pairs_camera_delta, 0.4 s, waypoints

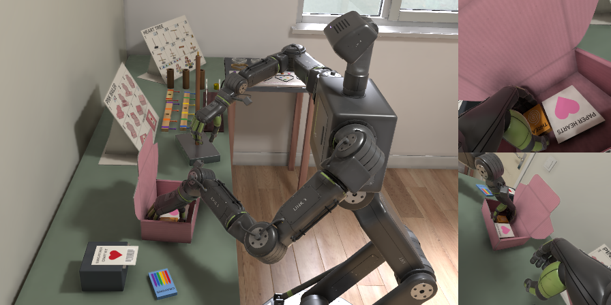R -81 -45 1730, -15 90 41, -80 13 -58, 30, tips 15 24 124, 21 69 125, 4 70 125, -12 70 122, -28 72 109. L -192 215 1552, -5 79 61, 100 8 -2, 64, tips 15 -7 125, 21 -86 125, 4 -86 125, -12 -86 122, -28 -89 109. Base. Camera 1755, 4 -87 -49

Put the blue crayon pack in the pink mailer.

R: position x=+0 y=+0 z=+0 grip=+1 thumb thumb_x=+0 thumb_y=+0 thumb_z=+0 index index_x=+0 index_y=+0 index_z=+0 middle middle_x=+0 middle_y=-1 middle_z=+0 ring ring_x=+0 ring_y=+0 ring_z=-1 little little_x=+0 little_y=+0 little_z=+0 | L: position x=+3 y=-42 z=-24 grip=-1 thumb thumb_x=+0 thumb_y=+0 thumb_z=+0 index index_x=+0 index_y=+0 index_z=+0 middle middle_x=+0 middle_y=+0 middle_z=+0 ring ring_x=+0 ring_y=+0 ring_z=+0
